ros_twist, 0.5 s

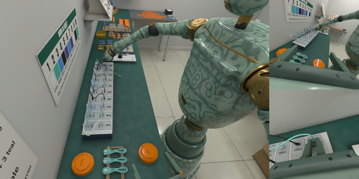R 608 -546 74, 73 -3 -69, -5 -100 -2, 14. L 408 313 227, 22 -95 -20, -97 -23 -1, 110. Base. Camera 532 495 717, -17 -73 -66, -99 15 9

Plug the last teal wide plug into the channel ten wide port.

right_twist: {linear: {x: -0.002, y: -0.001, z: -0.029}, angular: {x: 0.00, y: 0.00, z: 0.00}}
right_gripper: {position: 0.000}
left_twist: {linear: {x: 0.000, y: 0.000, z: 0.000}, angular: {x: 0.00, y: 0.00, z: 0.00}}
left_gripper: {position: 0.110}
cmd_vel: {linear: {x: 0.000, y: 0.000}, angular: {z: 0.000}}
